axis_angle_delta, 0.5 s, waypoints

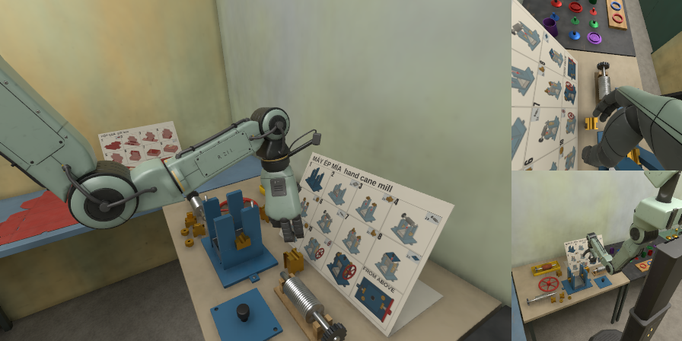R 629 -59 170, 43 36 -83, -53 -64 -55, 64, tips 19 15 148, 30 98 150, 8 98 150, -13 48 79. Base. Camera 261 -510 553, 47 79 -38, 83 -54 -10

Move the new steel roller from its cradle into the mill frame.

position: -5.7 -8.5 -3.5; rotation: 0.03 0.25 -0.97 35.1; gripper: 6.4; thumb: 0.0 0.0 0.0; index: 0.0 0.0 0.0; middle: 0.0 0.0 0.0; ring: 0.0 0.0 0.0
base: 0.0 0.0 0.0
